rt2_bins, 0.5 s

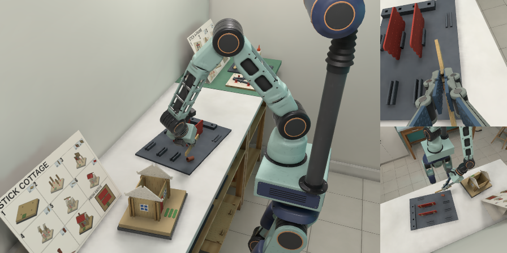R 412 -66 124, 2 -67 -74, -100 -2 0, 5. Base. Camera -66 1172 1023, 31 -79 -53, -93 -36 0

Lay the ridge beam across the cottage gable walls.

0 135 212 171 128 127 140 255 128 128 128
